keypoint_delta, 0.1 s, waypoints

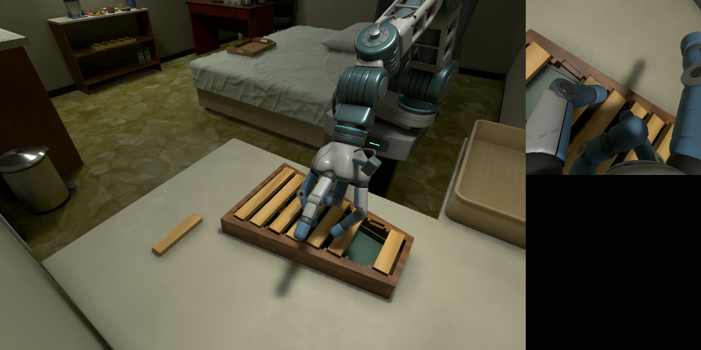R 116 413 360, -23 85 -47, -80 11 59, 29, tips 0 -24 158, 107 0 151, 0 24 157, 23 0 98. Base. Camera 507, -1 63 78, 100 1 0

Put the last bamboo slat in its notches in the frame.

R408507518490501505496497500t500500500i499500500m500500500r500500500 B500500500
